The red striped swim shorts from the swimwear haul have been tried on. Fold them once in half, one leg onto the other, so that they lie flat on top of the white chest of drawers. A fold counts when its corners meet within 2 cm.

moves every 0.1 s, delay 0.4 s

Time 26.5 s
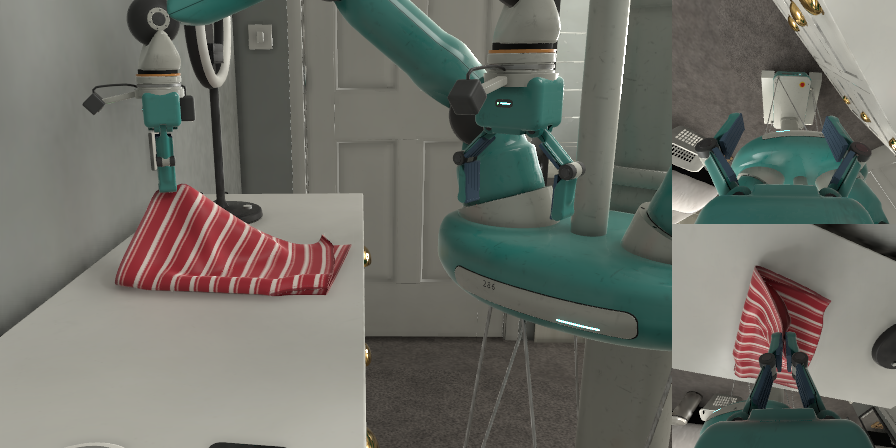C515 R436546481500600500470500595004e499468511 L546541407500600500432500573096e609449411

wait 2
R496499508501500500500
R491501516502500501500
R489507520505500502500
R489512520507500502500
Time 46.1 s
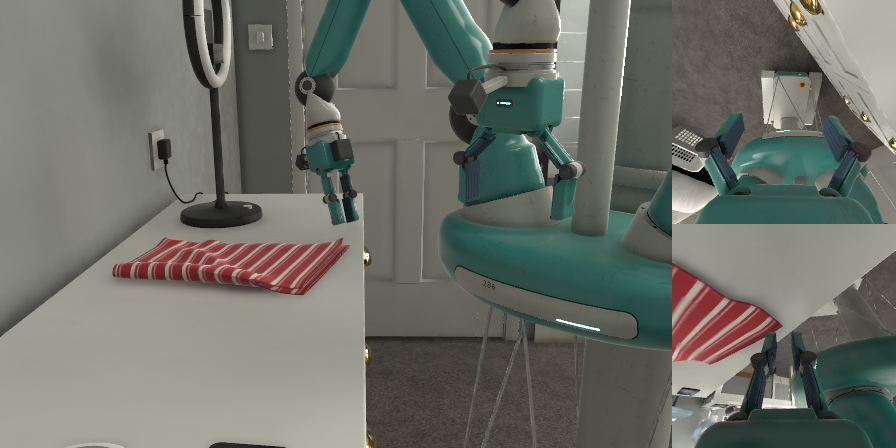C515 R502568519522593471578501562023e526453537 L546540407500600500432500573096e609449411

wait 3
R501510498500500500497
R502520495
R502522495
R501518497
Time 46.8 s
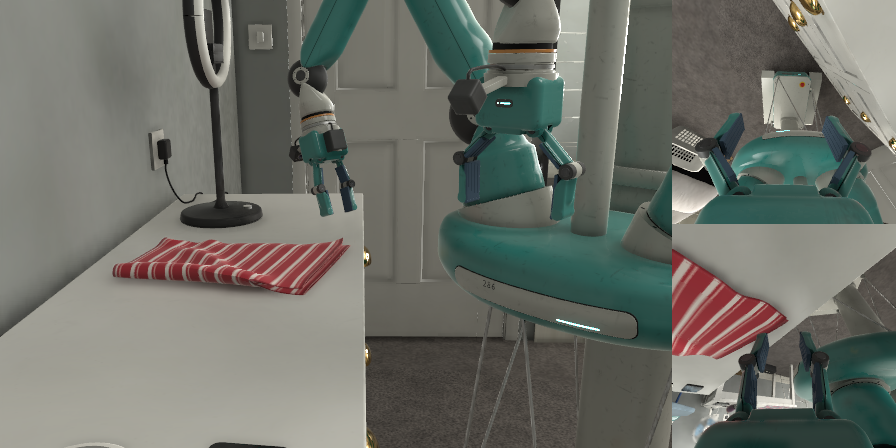C515 R500566519522593471578501562041e528452536 L546540407500600500432500573096e609449411

R502514499
R501511500500500500489
R498506499
R495501497500500500483
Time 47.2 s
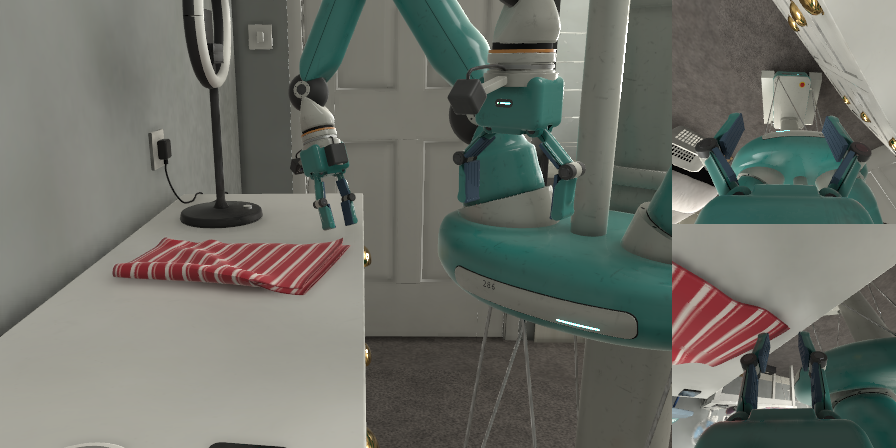C515 R500572517522593471578500562038e522455537 L546541407500600500432500573096e609449411

R495499496
R495499496500500501479
R495499496
R496498497
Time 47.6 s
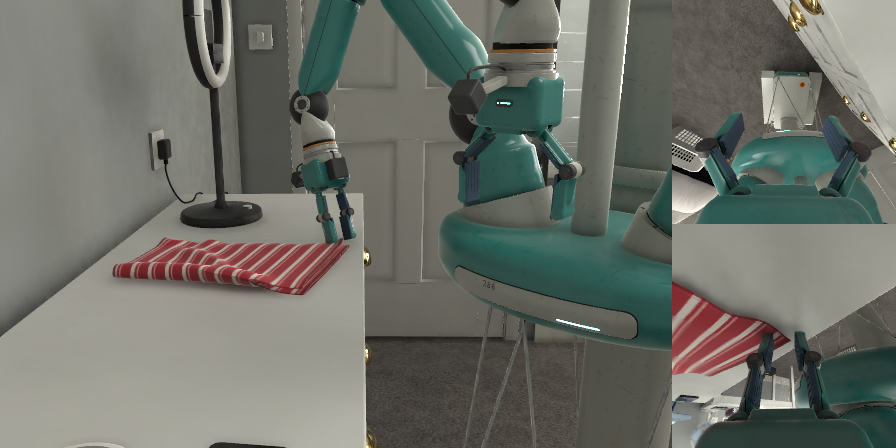C515 R500578517522593471578500562027e517458538 L546540407500600500432500573096e609449411

R498498498
R499499499
hold
hold
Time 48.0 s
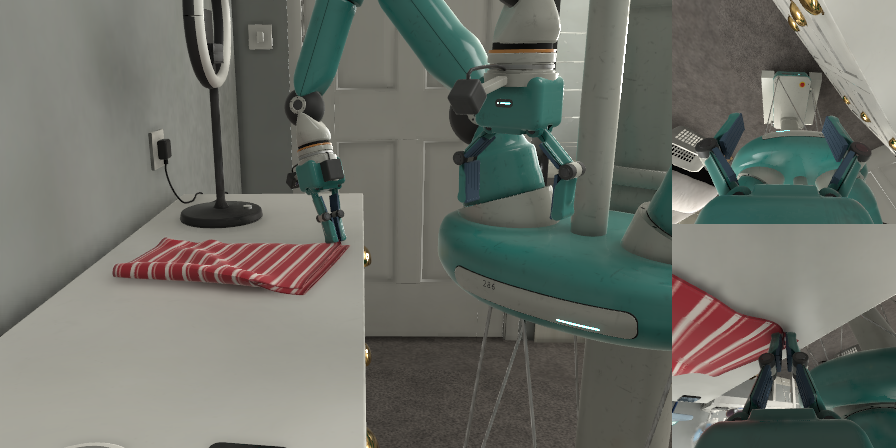C515 R498578515522593471578501562003e516458537 L546540407500600500432500573096e609449411

hold
R501489499
R503480497
R506479495
R508485494
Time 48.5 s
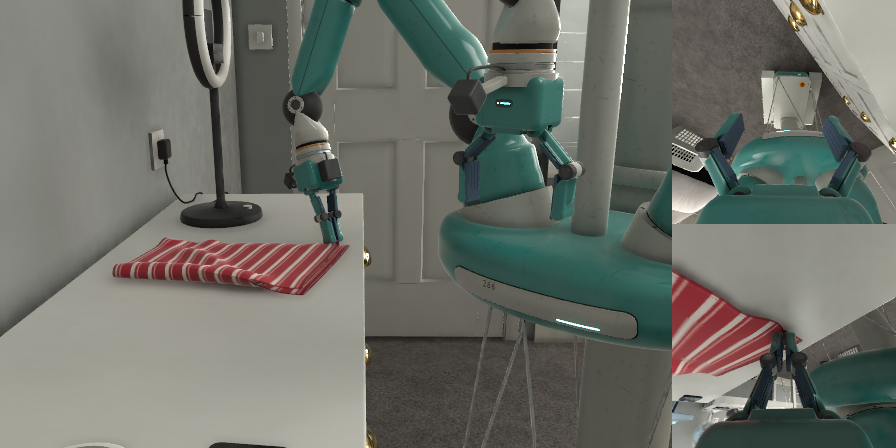C515 R497578514522593471578501562003e516458537 L546540407500600500432500573096e609449411

R507498496500500499500
R506510498
R503515499
R501513500
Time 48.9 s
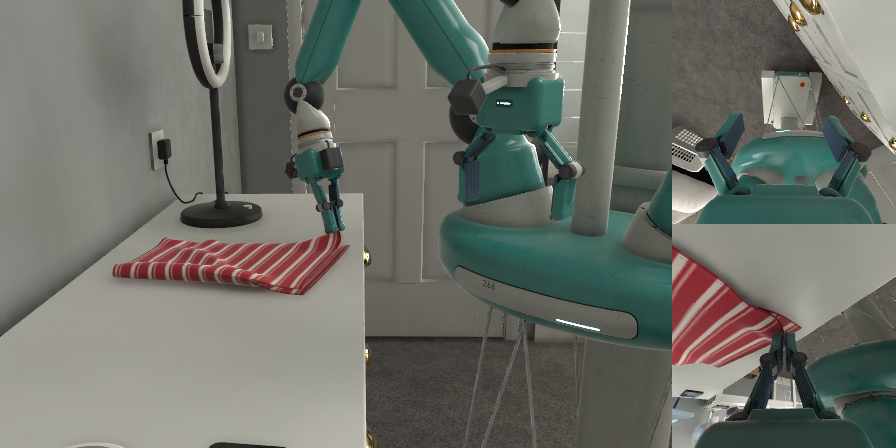C515 R498572513521594472578501562003e521455536 L546540407500600500432500573096e609449411

hold
R501501501500500500516
hold
hold
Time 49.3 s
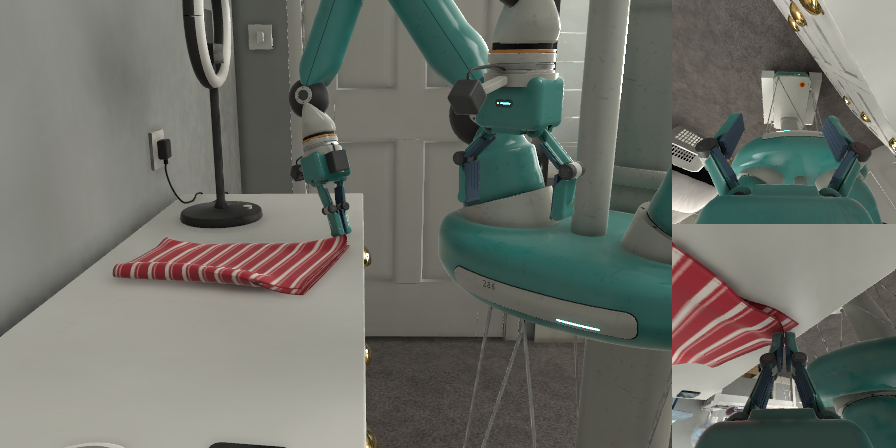C515 R501574512522593472578500562003e519456536 L546540407500600500432500573096e609449411

hold
hold
R503499503
R507499505
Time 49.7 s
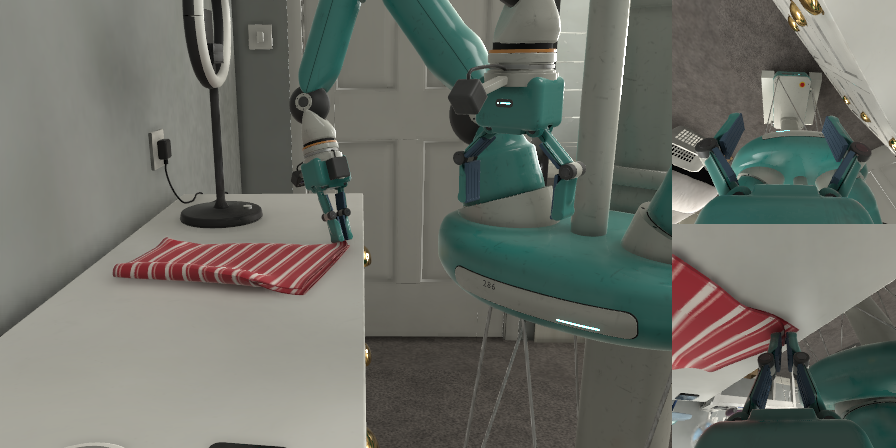C515 R501576512522593471578500562011e518457536 L546540407500600500432500573096e609449411

R509499507
R510500508
R510501508
R509499507
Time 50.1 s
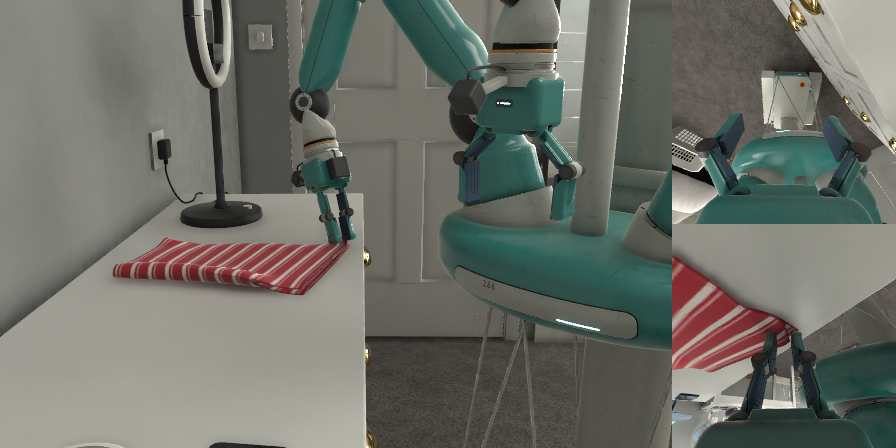C515 R501576512522593472578500562019e518457536 L546541407500600500432500573096e609449411

R503490507
R497480506500500500522
R488472503
R483471500
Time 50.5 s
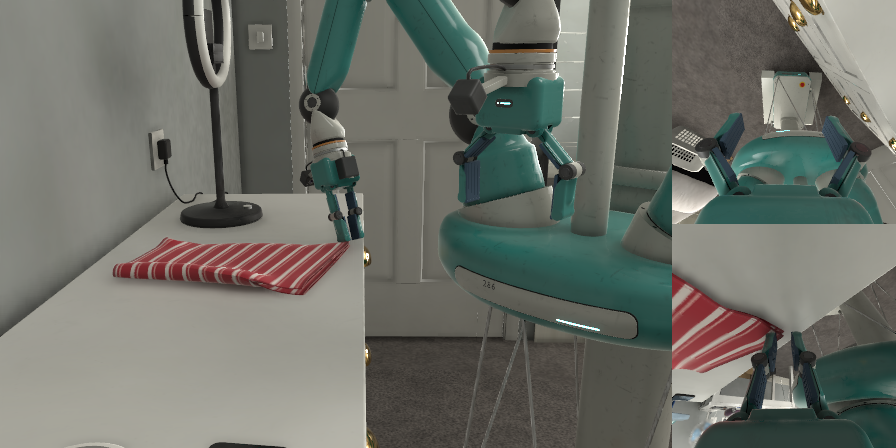C515 R505577515522593471578500562019e520456537 L546540407500600500432500573096e609449411

R488480499
R496492499500500500500
hold
R500500500
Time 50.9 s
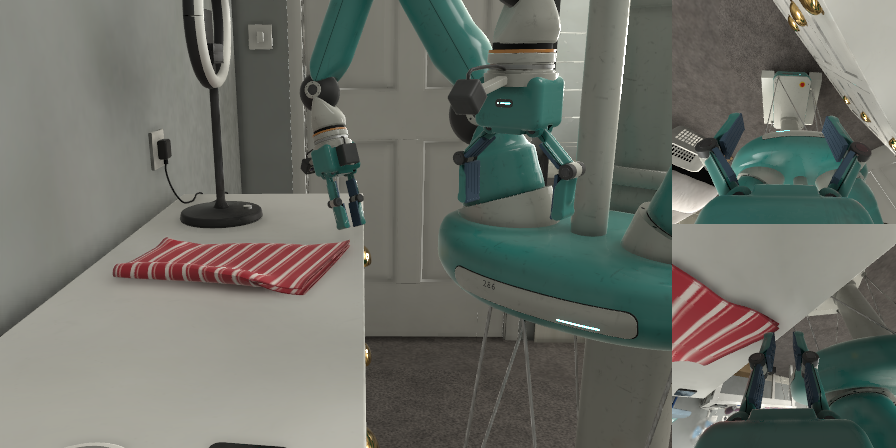C515 R504570518522593471578501562028e526452537 L546540407500600500432500573096e609449411

hold
hold
hold
R498493501500494503540
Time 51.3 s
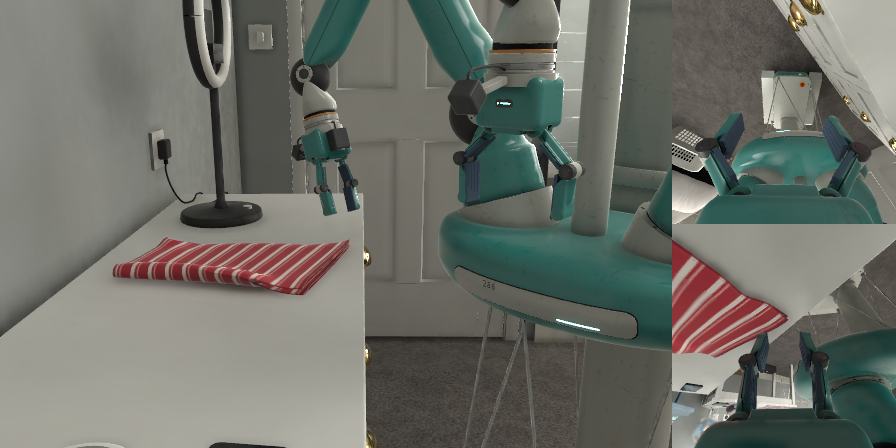C515 R501565517522593472578501562041e529451536 L546540407500600500432500573096e609449411

R495488501501488505540
R494485502501485506540
R494484502501484507540
R493483502501484508535
